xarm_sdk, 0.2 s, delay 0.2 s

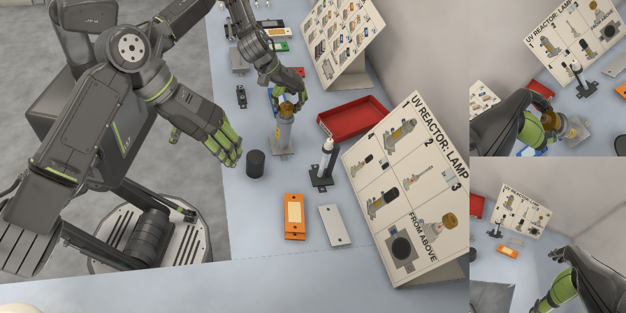R 359 -169 416, 0 0 -100, 100 0 0, 96, tips 15 -12 123, 21 106 124, 4 106 125, -13 107 122, -28 104 102. L 472 219 174, 0 -2 -100, -96 -28 1, 34, tips 15 -22 124, 24 -70 126, 7 -70 125, -10 -42 56, -22 -42 51. Base. Camera 524 -582 937, -16 60 -78, 97 25 0
right.set_servo_cartesian([359.3, -169.4, 416.2, -179.9, 0.1, 90.0])
right.set_gripper_position(850)
right.move_thumb(14.9, -12.0, 123.1)
right.move_index(21.1, 105.7, 124.2)
right.move_middle(3.9, 106.3, 125.3)
right.move_ring(-12.5, 106.7, 121.6)
right.move_little(-28.2, 104.4, 102.2)
left.set_servo_cartesian([471.7, 218.9, 173.7, 179.7, -1.3, -73.6])
left.set_gripper_position(298)
left.move_thumb(14.9, -21.5, 124.2)
left.move_index(23.7, -69.8, 125.6)
left.move_middle(6.7, -70.5, 125.1)
left.move_ring(-10.4, -42.5, 56.0)
left.move_little(-21.9, -42.0, 51.1)
base.move(0.0, 0.0, 0.0)

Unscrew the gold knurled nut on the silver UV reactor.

right.set_servo_cartesian([359.9, -170.6, 415.6, -180.0, 0.1, 90.0])
left.set_servo_cartesian([470.7, 219.5, 172.8, 179.4, 0.0, -18.8])
left.set_gripper_position(164)
left.move_thumb(17.4, -42.7, 119.2)
left.move_index(21.9, -57.8, 122.5)
left.move_middle(5.7, -59.6, 122.2)
left.move_ring(-10.6, -42.8, 55.9)
left.move_little(-21.4, -41.7, 51.4)
base.move(-0.1, 0.0, 0.0)
